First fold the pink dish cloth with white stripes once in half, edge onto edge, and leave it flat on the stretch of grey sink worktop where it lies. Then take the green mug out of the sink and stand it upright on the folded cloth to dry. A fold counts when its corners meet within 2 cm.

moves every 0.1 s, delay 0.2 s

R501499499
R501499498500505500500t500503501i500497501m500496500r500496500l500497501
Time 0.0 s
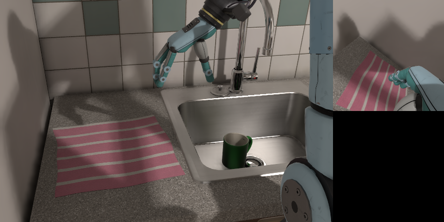C529 R514587435500600500402500482096t515488623i521606624m504606625r487607622l472604602e554483365

R501498495500512500500t500507501i500493501m500493500r500493500l500495503
R501498492500518500500t500510501i500490501m500490500r500490500l500493504
R502497491500521500500t500511500i500490500m500490500r500490500
R502498492500522500500t500510500i500490500m500489500r500490500l501494503
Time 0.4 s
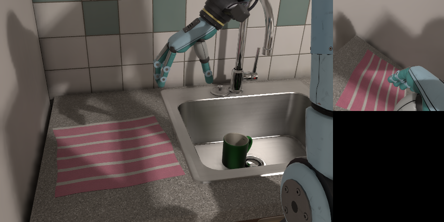C529 R514587434500600500400500490092t515493624i521600626m504601625r488601622l472601604e554482364

R502498493500523500500t500510500i500490500m500489500r500490500l501493503
R501498492500523500500t500511500i500490500m500489500r500489500l500491503
R501498492500522500500t500511500i500490500m500489500r500489500l500490501
R501497493500522500500t500511500i500489500m500489500r500489500l500490500
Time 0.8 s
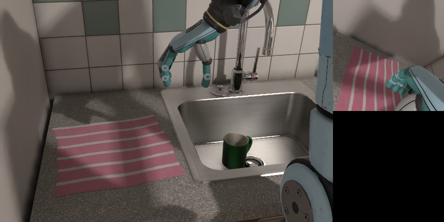C529 R514586431500600499401500517065t515506624i521586626m504587625r488588622l473592608e555480355

R501498493500522500500t500510500i500489500m500489500r500489500l500491500
R501498494501522500500t500509500i500495500m500495500r500495500l500491500
R502498493501522500500t500502500i500495500m500495500r500495500l500495500
R502498494500522500500t500503500r500497500l500496500
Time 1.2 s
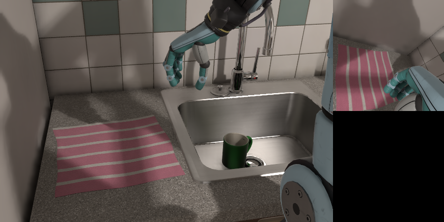C529 R514586429500600499409501542038t515519624i521573626m504573625r488574622l472579609e557479347

R501498494500522500500t500501500m500499500l500497500
R501498493500522500500t500507499i500496499m500498499
R501498493500522499500t500502500i500499500m500499500
R502498493500522499500
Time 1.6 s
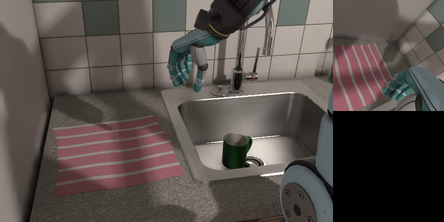C529 R514585427500600499426500567030t515524624i521569625m504570625r488570622l472572609e559478337

R501498494500522500500
R501498493500522500500i500501500
R501498493500523500500
R501498493500523500500
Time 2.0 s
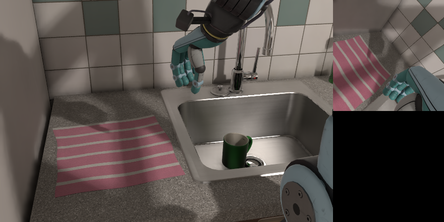C529 R515585425500600499446501584029t515525624i521569626m504569625r488570622l472572609e559478330

R501498493500523500500
R501498493500522500500e478503479
R501498492500522500500e484503482
R501498493500518500500e492502488
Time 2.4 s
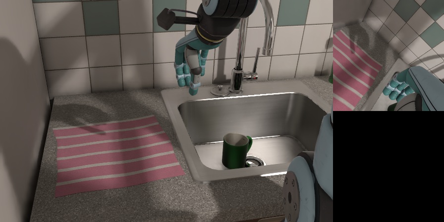C529 R515585422500600499471501596030t515525624i521569625m504569625r488570622l472572609e552479323

hold
hold
hold
hold
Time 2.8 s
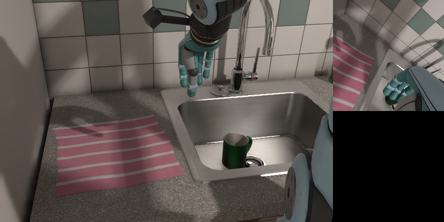C529 R515584421500600499486501599030t515525624i521569625m504569625r488570622l472572609e550480320

hold
hold
R501499499
R502499499
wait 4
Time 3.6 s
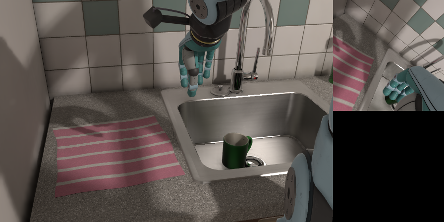C529 R515584421500600499486501599030t515525624i521569625m504569625r488570622l472572609e550480320

R500503500e501503501
R500508500e502509501
R500516499e503516502
R500522499e502521502
R500529499e501523505
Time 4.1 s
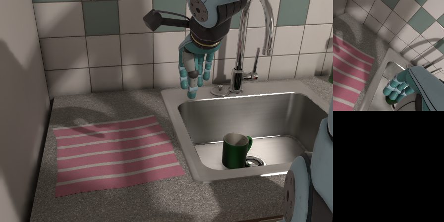C529 R515586421500600499486501599030t515525624i521569625m504569625r488570622l472572609e550481320

R500529500e499524504
R500527500e499525503
R500525500e500525501
R500525500e500525500
